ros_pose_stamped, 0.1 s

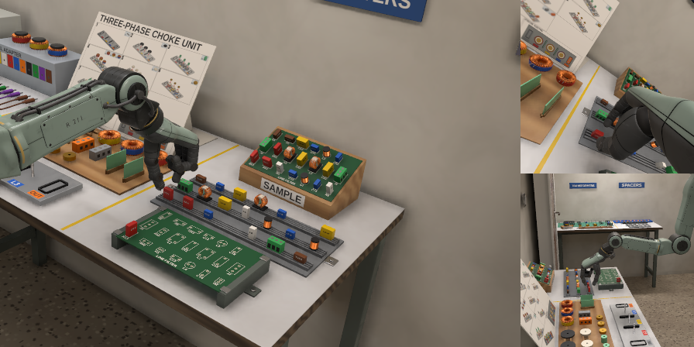R 561 258 63, 4 1 -100, 93 37 4, 12, tips 20 35 149, 21 78 150, 8 52 89, -13 48 80. Base. Camera 213 -753 628, 44 78 -45, 89 -43 12
pose: {position: {x: 0.5614, y: 0.2577, z: 0.0630}, orientation: {x: 0.560, y: 0.829, z: 0.014, w: 0.013}}
gripper: {position: 0.0115}
thumb: {thumb_x: 0.0198, thumb_y: 0.0348, thumb_z: 0.1486}
index: {index_x: 0.0209, index_y: 0.0784, index_z: 0.1501}
middle: {middle_x: 0.0083, middle_y: 0.0524, middle_z: 0.0891}
ring: {ring_x: -0.0134, ring_y: 0.0481, ring_z: 0.0796}
base: {forward: 0.0000, left: 0.0000, turn_left: 0.000}

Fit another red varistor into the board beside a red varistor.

pose: {position: {x: 0.5642, y: 0.2609, z: 0.0576}, orientation: {x: 0.547, y: 0.837, z: 0.015, w: 0.009}}
thumb: {thumb_x: 0.0199, thumb_y: 0.0342, thumb_z: 0.1481}
index: {index_x: 0.0214, index_y: 0.0785, index_z: 0.1495}
middle: {middle_x: 0.0082, middle_y: 0.0524, middle_z: 0.0887}
ring: {ring_x: -0.0134, ring_y: 0.0480, ring_z: 0.0796}
base: {forward: -0.0001, left: 0.0000, turn_left: 0.000}
